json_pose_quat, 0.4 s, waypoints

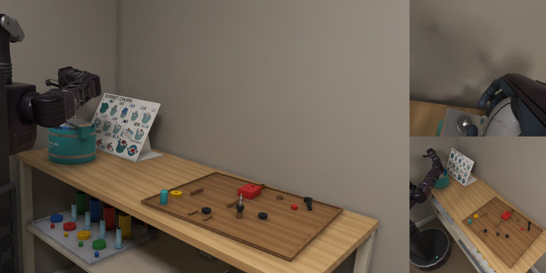R 609 158 212, -2 7 -100, 83 55 2, 18, tips 14 18 90, 14 60 92, 5 36 62, -8 34 54, -18 32 48. Base. Camera -1012 -938 547, 95 23 -22, 25 -97 7
{"arm": {"position": [0.609, 0.158, 0.212], "rotation": [0.025, -0.473, -0.881, -0.025], "gripper": 0.018, "thumb": [0.014, 0.018, 0.090], "index": [0.014, 0.060, 0.092], "middle": [0.005, 0.036, 0.062], "ring": [-0.008, 0.034, 0.054], "little": [-0.018, 0.032, 0.048]}, "base": [0.000, 0.000, 0.000]}

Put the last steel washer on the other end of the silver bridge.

{"arm": {"position": [0.609, 0.158, 0.236], "rotation": [0.025, -0.472, -0.881, -0.025], "middle": [0.005, 0.036, 0.061], "ring": [-0.008, 0.034, 0.055], "little": [-0.018, 0.033, 0.049]}}
